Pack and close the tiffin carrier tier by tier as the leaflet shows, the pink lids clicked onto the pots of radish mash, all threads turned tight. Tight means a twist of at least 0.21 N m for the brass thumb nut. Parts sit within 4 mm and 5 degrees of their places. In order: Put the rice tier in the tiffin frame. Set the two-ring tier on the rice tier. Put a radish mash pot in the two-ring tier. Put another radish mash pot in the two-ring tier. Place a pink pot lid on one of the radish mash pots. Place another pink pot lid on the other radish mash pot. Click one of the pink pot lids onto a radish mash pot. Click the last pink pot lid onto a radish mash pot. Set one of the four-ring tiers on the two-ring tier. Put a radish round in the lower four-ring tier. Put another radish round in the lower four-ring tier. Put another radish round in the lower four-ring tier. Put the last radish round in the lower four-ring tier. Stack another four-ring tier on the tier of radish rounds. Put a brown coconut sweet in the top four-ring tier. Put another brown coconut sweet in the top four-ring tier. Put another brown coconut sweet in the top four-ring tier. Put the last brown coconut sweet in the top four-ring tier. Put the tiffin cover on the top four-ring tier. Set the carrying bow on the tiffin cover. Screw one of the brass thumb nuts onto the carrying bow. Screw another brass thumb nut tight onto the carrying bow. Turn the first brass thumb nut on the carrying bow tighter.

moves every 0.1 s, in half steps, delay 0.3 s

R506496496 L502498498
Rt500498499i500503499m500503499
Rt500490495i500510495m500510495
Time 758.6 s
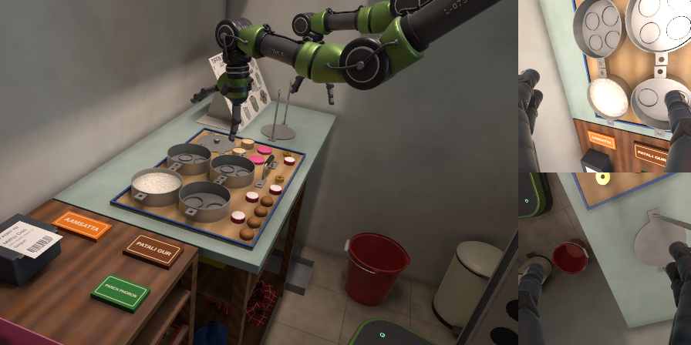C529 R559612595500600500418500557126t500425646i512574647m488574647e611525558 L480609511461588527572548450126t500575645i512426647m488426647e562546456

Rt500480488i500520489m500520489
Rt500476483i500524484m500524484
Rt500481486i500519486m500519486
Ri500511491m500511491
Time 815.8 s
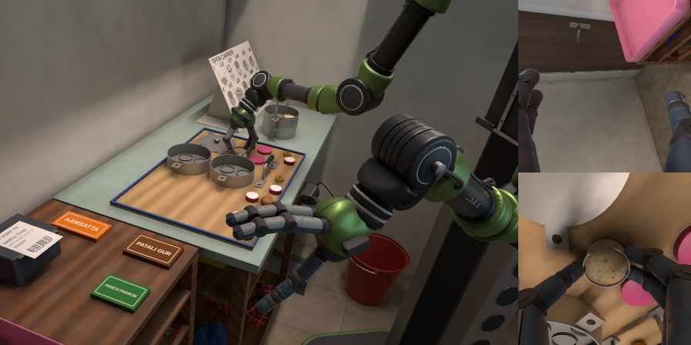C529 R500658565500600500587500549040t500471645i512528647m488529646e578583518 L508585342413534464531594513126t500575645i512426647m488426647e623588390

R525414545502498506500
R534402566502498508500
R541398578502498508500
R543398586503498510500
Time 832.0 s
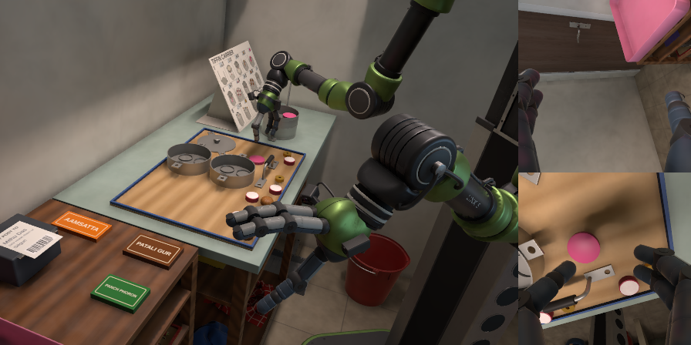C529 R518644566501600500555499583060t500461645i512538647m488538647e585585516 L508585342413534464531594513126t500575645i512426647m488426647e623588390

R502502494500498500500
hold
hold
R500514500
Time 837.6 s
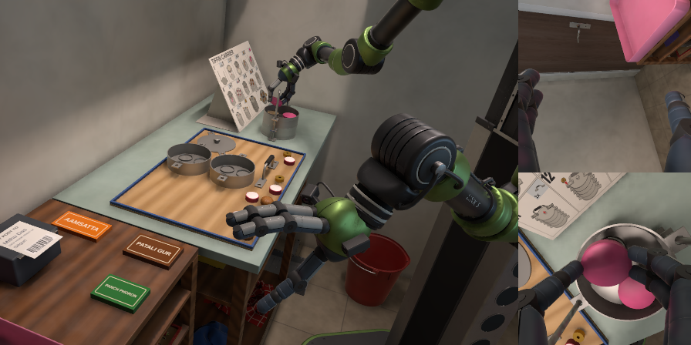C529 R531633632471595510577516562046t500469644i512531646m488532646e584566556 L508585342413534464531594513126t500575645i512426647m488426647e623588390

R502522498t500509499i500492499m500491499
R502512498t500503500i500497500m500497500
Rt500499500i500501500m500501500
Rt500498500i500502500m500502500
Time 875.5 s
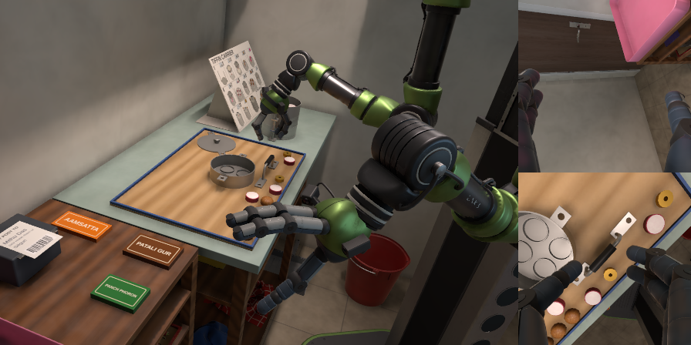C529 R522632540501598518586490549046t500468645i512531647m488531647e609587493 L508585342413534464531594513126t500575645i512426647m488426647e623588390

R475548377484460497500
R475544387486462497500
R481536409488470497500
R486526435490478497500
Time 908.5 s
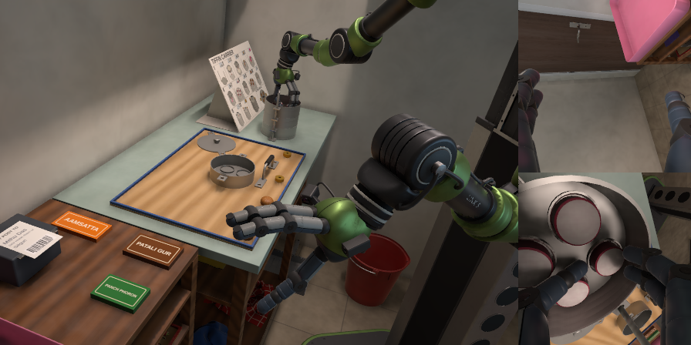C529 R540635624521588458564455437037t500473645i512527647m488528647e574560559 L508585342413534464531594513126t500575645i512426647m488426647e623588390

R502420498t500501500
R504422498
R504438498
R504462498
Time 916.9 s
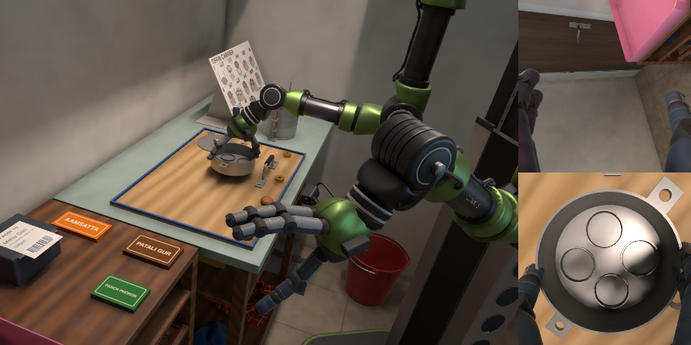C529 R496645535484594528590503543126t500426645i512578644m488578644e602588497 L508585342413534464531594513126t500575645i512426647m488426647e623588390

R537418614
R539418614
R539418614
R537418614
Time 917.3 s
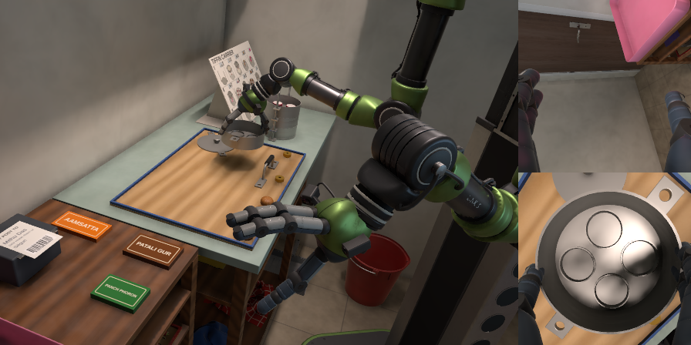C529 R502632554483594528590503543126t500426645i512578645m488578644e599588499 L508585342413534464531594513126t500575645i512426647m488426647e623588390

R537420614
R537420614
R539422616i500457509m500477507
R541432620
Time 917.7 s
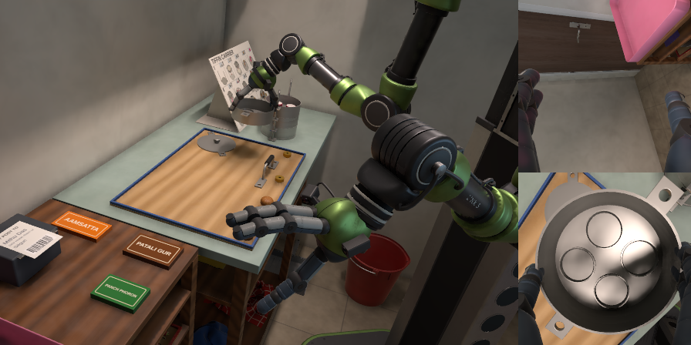C529 R508619573483594528590503543126t500426645i512578645m488578644e593587506 L508585342413534464531594513126t500575645i512426647m488426647e623588390

R541446624
R544466628
R544480632
R546494633
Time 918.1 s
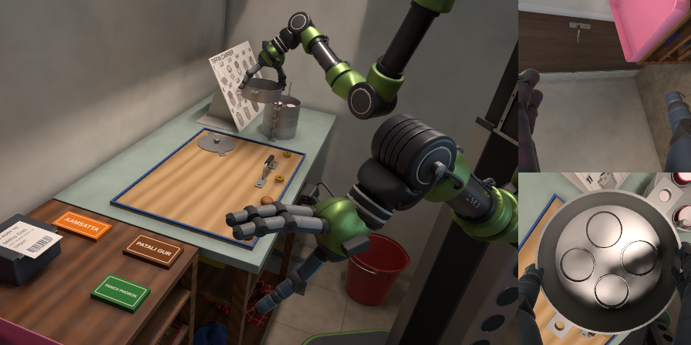C529 R514606593483594528590503543126t500426645i512578645m488578644e586584519 L508585342413534464531594513126t500575645i512426647m488426647e623588390

R544502630i500456508m500478506
R539524610
R531544584
R521554553
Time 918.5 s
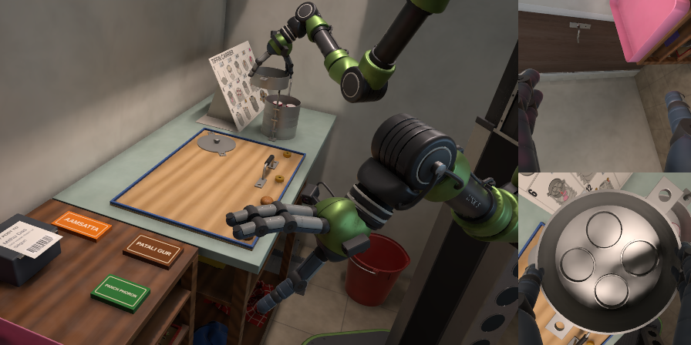C529 R521603615484595528590503543126t500426645i512578645m488578644e583579534 L508585342413534464531594513126t500575645i512426647m488426647e623588390

R512548527
R505530510
R504514500i500455508m500479506
hold
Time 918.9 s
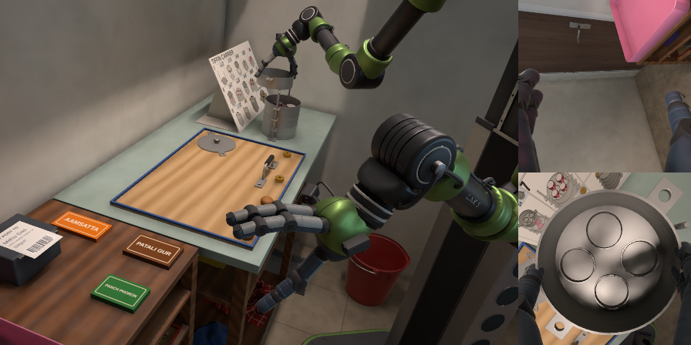C529 R526609631484595528590503543126t500426645i512578645m488578644e582573544 L508585342413534464531594513126t500575645i512426647m488426647e623588390

hold
hold
hold
hold
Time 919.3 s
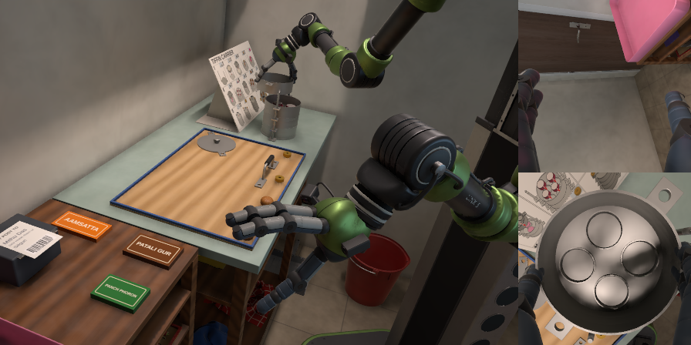C529 R527613633484595528590503543126t500426645i512578645m488578644e583573545 L508585342413534464531594513126t500575645i512426647m488426647e623588390

hold
R502496496i500454508m500480506
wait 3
R514496495
R525496490
R541496484502502500500i500453508m500481506
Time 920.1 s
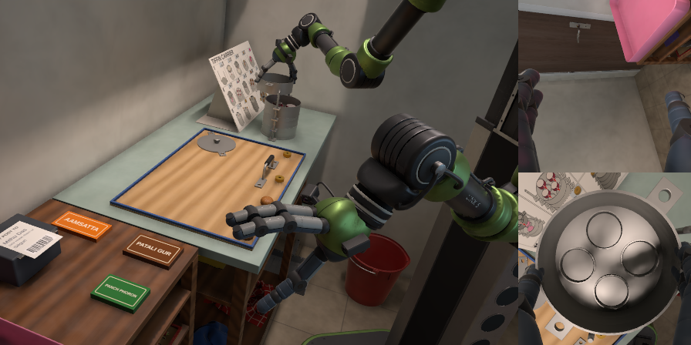C529 R527613633484594528590503543126t500426645i512578645m488578644e583573544 L508585342413534464531594513126t500575645i512426647m488426647e623588390

R549496481504502502500
R547498481
R539498486502502500500
R525498490
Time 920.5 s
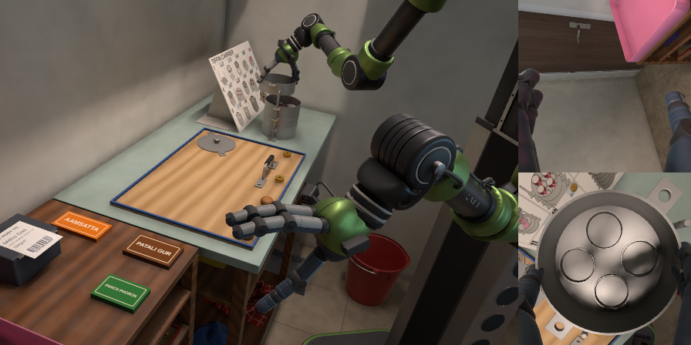C529 R530613632484594529590502543126t500426645i512578645m488578644e584575543 L508585342413534464531594513126t500575645i512426647m488426647e623588390

hold
hold
R504498498i500452508m500482506
hold
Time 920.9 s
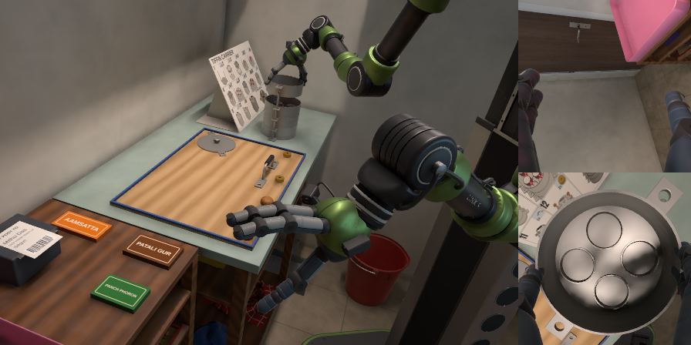C529 R536613629484594530591502542126t500426645i512578645m488578644e587577539 L508585342413534464531594513126t500575645i512426647m488426647e623588390

hold
hold
hold
R502500498
R502504498i500451508m500483506
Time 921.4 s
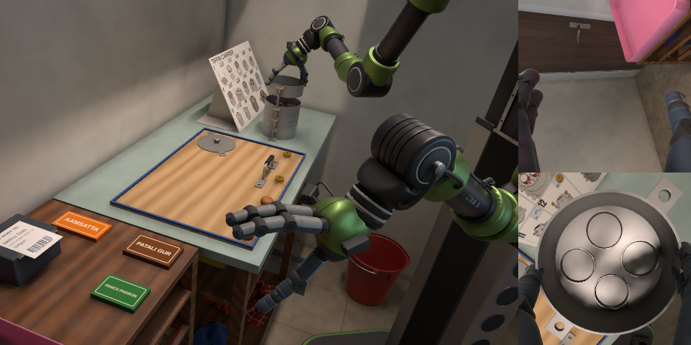C529 R537614629484594530591502542126t500426645i512578645m488578644e588578539 L508585342413534464531594513126t500575645i512426647m488426647e623588390

R502508498
R502510498
R502510498
R502508498
R504508498
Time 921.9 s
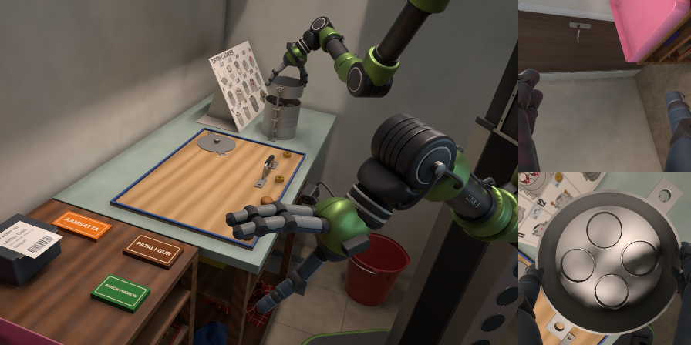C529 R537614629484594530591502542126t500426645i512578645m488578644e588578538 L508585342413534464531594513126t500575645i512426647m488426647e623588390

R504508498i500450508m500484505
R504508498
R502508498
hold
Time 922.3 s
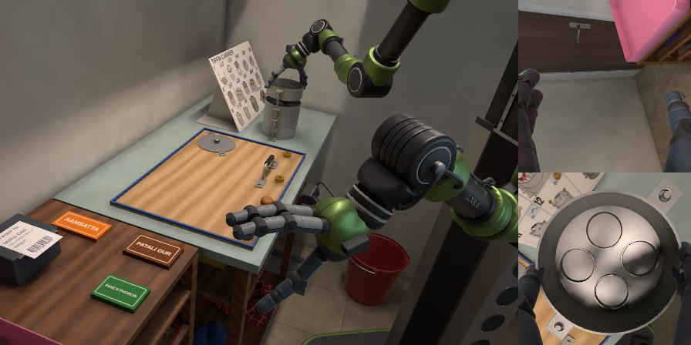C529 R537617629484594530591502542126t500426645i512578645m488578644e588578538 L508585342413534464531594513126t500575645i512426647m488426647e623588390

hold
hold
Rt500541507i500449508m500485505
hold
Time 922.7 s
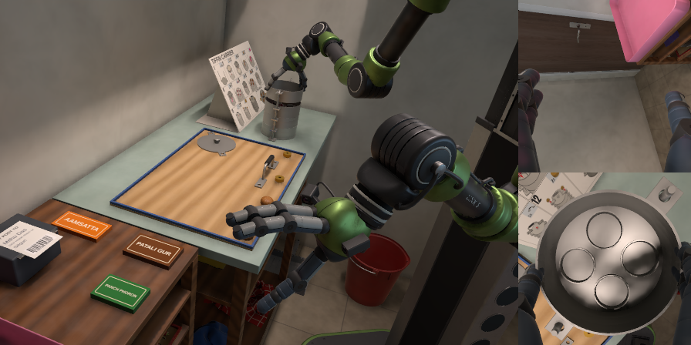C529 R537619629484594530591502542126t500426645i512578645m488578644e588578538 L508585342413534464531594513126t500575645i512426647m488426647e623588390

hold
R504506498
R504516498
R504520498
R502518500t500530507i500463508m500489504
Rt500510504i500487505m500496502
Rt500499500i500501500m500501500
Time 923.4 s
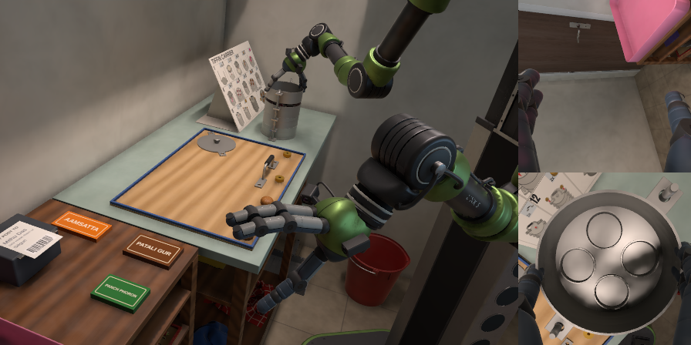C529 R537620629484594530591502542126t500426645i512578645m488578644e588578538 L508585342413534464531594513126t500575645i512426647m488426647e623588390

Rt500499500i500502499m500502499
Rt500498500i500503498m500503498
Rt500497499i500503498m500504497
Rt500487491i500510492m500513491
Ri500507495m500511493
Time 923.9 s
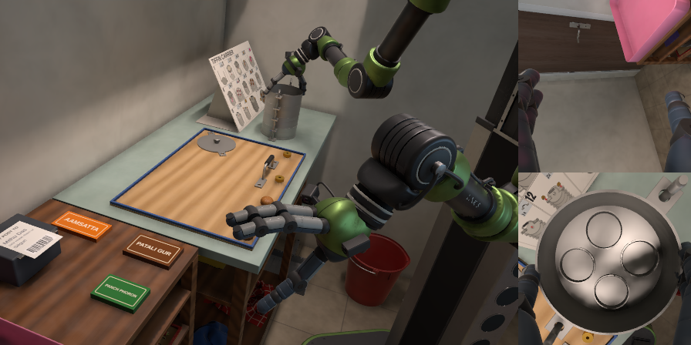C529 R537623629484594530591502542126t500422644i512581643m488580643e588578537 L508585342413534464531594513126t500575645i512426647m488426647e623588390

Rt500492494m500506496
Rt500498499m500499501
Ri500499500m500497503
Ri500499500m500497502
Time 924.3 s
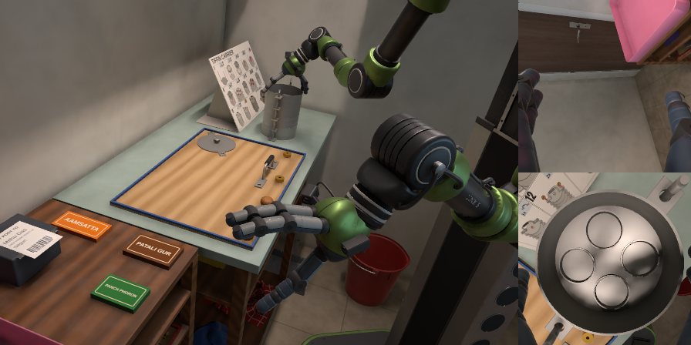C529 R537623629484594530591502542126t500411637i512588638m488591636e588578538 L508585342413534464531594513126t500575645i512426647m488426647e623588390

hold
hold
R502480498
R502460496
R501436490
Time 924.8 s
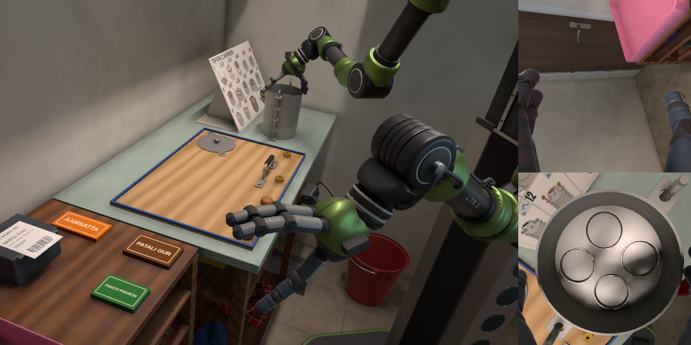C529 R537623629484594530591502542126t500410637i512587638m488588638e588578538 L508585342413534464531594513126t500575645i512426647m488426647e623588390

R501426476498498500500t500506504i500497503m500496503
R499434446496492498500i500496503
R495452416494488498500t500507504i500495503m500495503
R491480388494484496500t500506504i500494504m500495504
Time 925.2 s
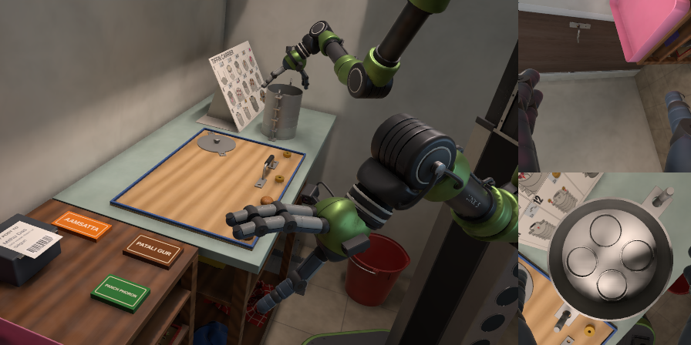C529 R537618629484594530591502542126t500410637i512587638m488588638e588578538 L508585342413534464531594513126t500575645i512426647m488426647e623588390

R490500372492480494500t500505503i500491505m500491505
R490520366492478494500t500505503i500490505m500490505
R490532366492476494500t500509503m500491504
R490542368492476494500t500505502i500491502m500491502
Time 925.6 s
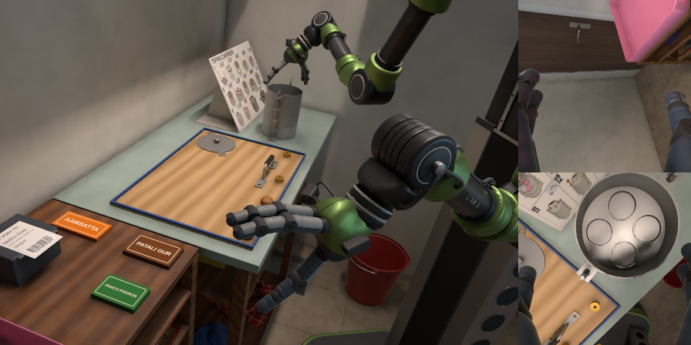C529 R535609614484595527588502548126t500419642i512582642m488582642e588581532 L508585342413534464531594513126t500575645i512426647m488426647e623588390

R492544368490474493500t500508501i500493501
R492544368490472493500t500506500i500494500m500495500
R490544368492472492500t500509500i500492500m500492500
R490544368492470492500t500505500i500495500m500496500
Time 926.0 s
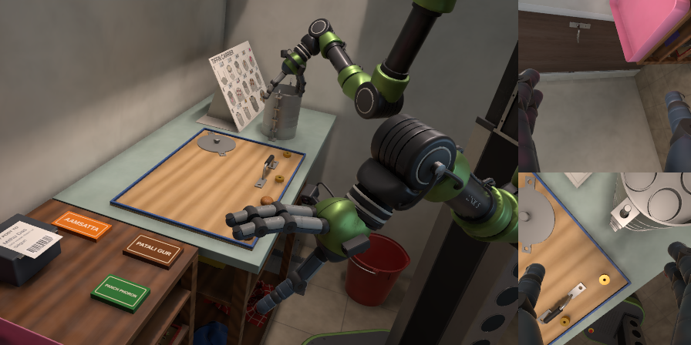C529 R533615592484597520581501559126t500426645i512570646m488570647e591585518 L508585342413534464531594513126t500575645i512426647m488426647e623588390

R490544368492468494500t500508500i500492500m500493500
R490542368494464494500t500505500i500495500
R490544368494462492500t500508500i500492500m500492500
R490544368494460492500t500502500i500499500m500499500
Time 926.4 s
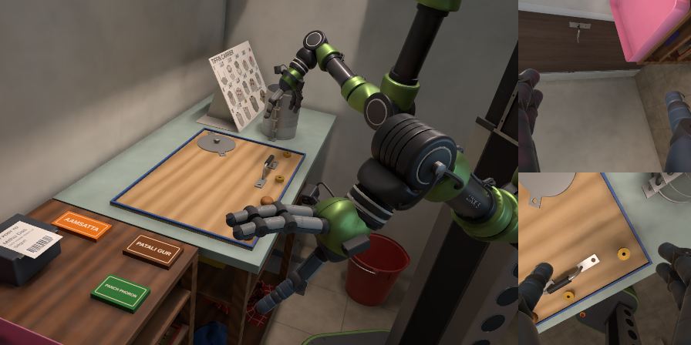C529 R531622569486598513570500572110t500435646i512562647m488563647e596587506 L508585342413534464531594513126t500575645i512426647m488426647e623588390

R490544368493458490500t500509501i500493501m500494501
R490544368493456490500t500503500i500496500m500497500
R490544370496454492500t500510500i500488500m500489500
R489542374496454492500t500510499i500489499m500490499
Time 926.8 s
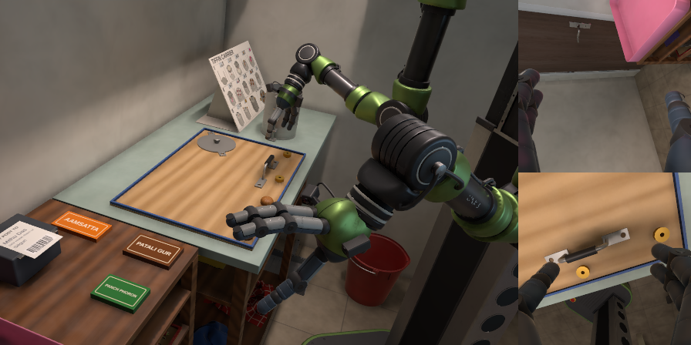C529 R529630547488599507552500585097t500442646i512556647m488557647e602588496 L508585342413534464531594513126t500575645i512426647m488426647e623588390

R489542376496452492500t500511500i500488500m500489500
R489540380496452492500t500512500i500489500m500489500
R491540382498454492500t500512500m500488500
R491538388498456492500t500510500m500488500
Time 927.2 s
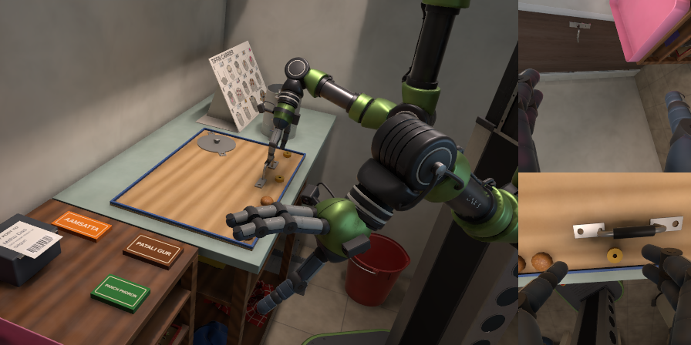C529 R526637525492600503528500596075t500454646i512544646m488546647e607588493 L508585342413534464531594513126t500575645i512426647m488426647e623588390

R492536398500458492500t500505500i500495500m500495500
R493530418498466494500t500503500i500495500m500496500
R494522440498476496500t500505499m500496499
R496512466t500512497i500492498m500491498
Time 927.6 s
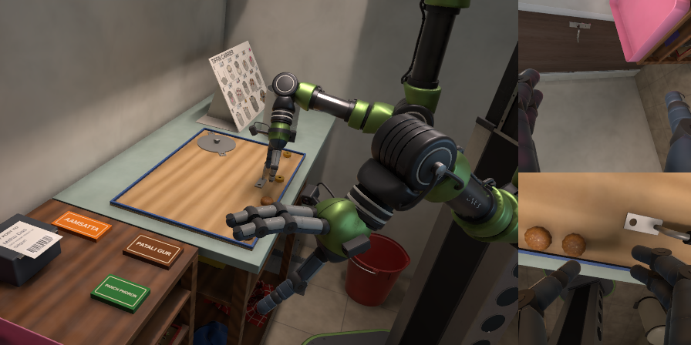C529 R525644505497600501501499600051t500466646i512536647m488533647e608588495 L508585342413534464531594513126t500575645i512426647m488426647e623588390

Rt500499500i500499500m500499500
Rt500496501
Ri500502501
hold
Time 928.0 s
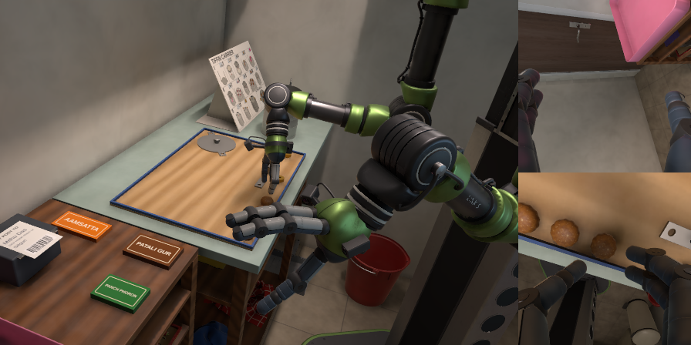C529 R524648496500600500488500599036t500474644i512529646m488527646e606588497 L508586342413534464531594513126t500575645i512426647m488426647e623588390

hold
hold
hold
R502500502
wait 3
R500516500502498500500
R500534500
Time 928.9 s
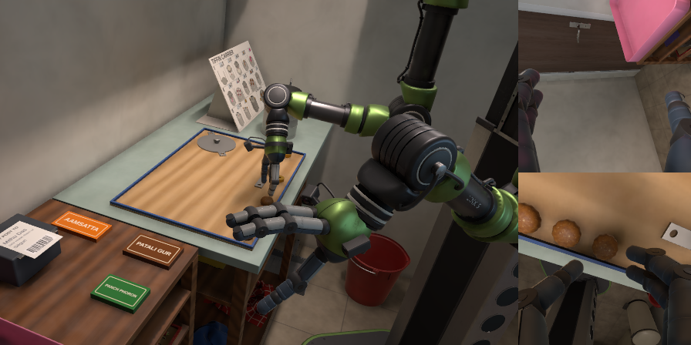C529 R523648496500600500488500599045t500469646i512530647m488530647e606588497 L508585342413534464531594513126t500575645i512426647m488426647e623588390

R500552500
R502558500
R502550500
R502536500
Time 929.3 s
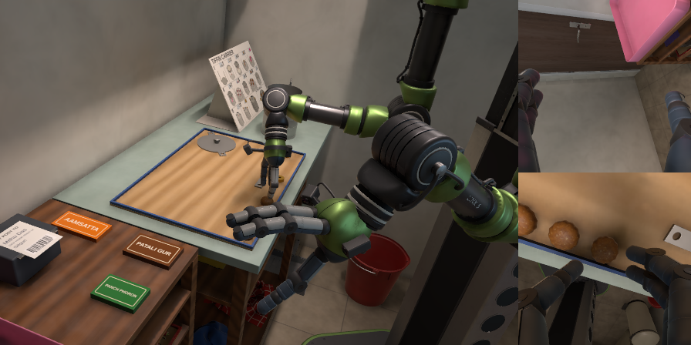C529 R523651496500600500487500599045t500468646i512530647m488530647e605588497 L508585342413534464531594513126t500575645i512426647m488426647e623588390

R502520500
hold
hold
Rt500504500i500496500m500496500
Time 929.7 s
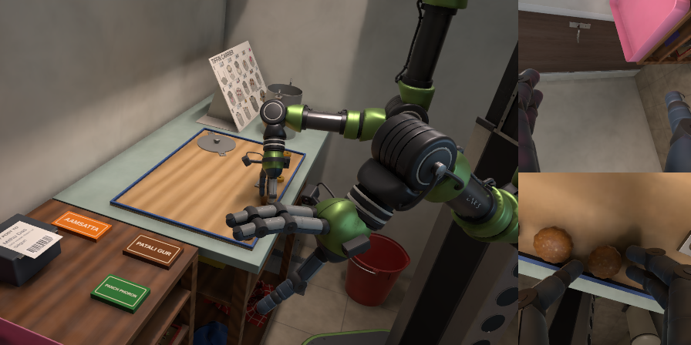C529 R523660496500600500487500599045t500468646i512530647m488530647e604588497 L508585342413534464531594513126t500575645i512426647m488426647e623588390

Rt500511500i500489500m500489500
Rt500504499i500497499m500497499
Rt500502500i500498500m500498500
Rt500503500i500499500m500498500
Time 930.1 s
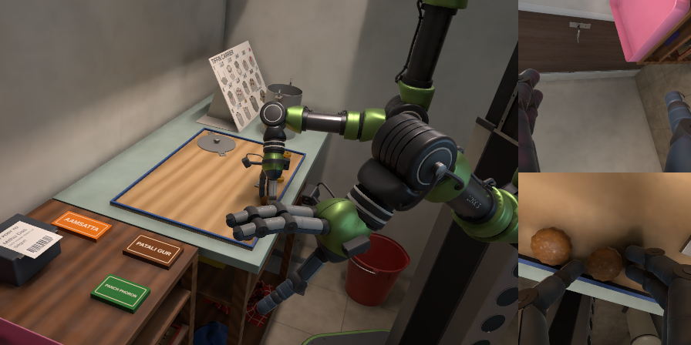C529 R523660496500600500487500599041t500470646i512528647m488528647e604588497 L508585342413534464531594513126t500575645i512426647m488426647e623588390

Rt500507498i500495499m500495499
Rt500509497i500493498m500492498
Rt500509497i500492498m500492498
hold
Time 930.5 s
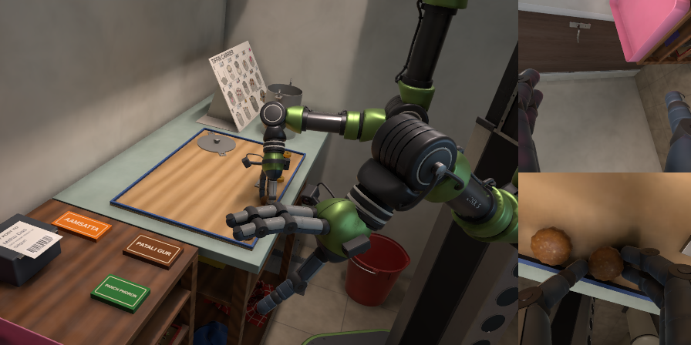C529 R523660496500600500487500599033t500475646i512525647m488525647e604588497 L508586342413534464531594513126t500575645i512426647m488426647e623588390

hold
R500480502500502500500
R500462508500504500500
R504446528500512502500
R505440552500522504500
